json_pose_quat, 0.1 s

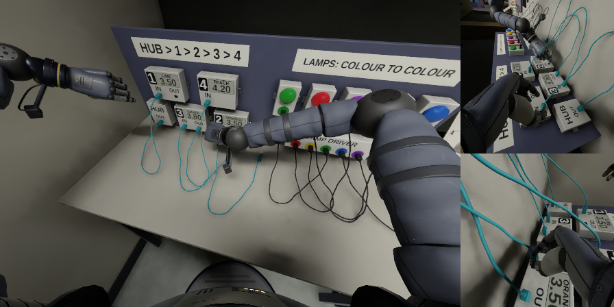R 619 48 879, 73 -17 -67, 25 97 3, 4, tips 14 33 124, 16 59 125, 6 45 63, -10 43 56, -22 42 51. L 610 353 1060, 72 -18 -67, 25 97 1, 18, tips 15 -24 125, 15 -70 126, 7 -43 74, -10 -40 66, -21 -39 59. Base. Head 0 48. Camera 129 1 1321, 67 0 -74, 0 -100 0
{"right": {"position": [0.619, 0.048, 0.879], "rotation": [0.407, 0.123, 0.904, -0.039], "gripper": 0.004, "thumb": [0.014, 0.033, 0.124], "index": [0.016, 0.059, 0.125], "middle": [0.006, 0.045, 0.063], "ring": [-0.010, 0.043, 0.056], "little": [-0.022, 0.042, 0.051]}, "left": {"position": [0.610, 0.353, 1.060], "rotation": [0.404, 0.118, 0.906, -0.049], "gripper": 0.018, "thumb": [0.015, -0.024, 0.125], "index": [0.015, -0.070, 0.126], "middle": [0.007, -0.043, 0.074], "ring": [-0.010, -0.040, 0.066], "little": [-0.021, -0.039, 0.059]}, "base": [0.000, 0.000, 0.000], "head": [0.001, 0.838]}

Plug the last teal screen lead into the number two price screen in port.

{"right": {"position": [0.625, 0.047, 0.880], "rotation": [0.409, 0.127, 0.903, -0.032], "gripper": 0.000, "thumb": [0.016, 0.050, 0.118], "index": [0.019, 0.043, 0.119], "ring": [-0.010, 0.042, 0.056]}, "left": {"position": [0.610, 0.352, 1.060], "thumb": [0.015, -0.023, 0.125], "little": [-0.021, -0.039, 0.060]}}
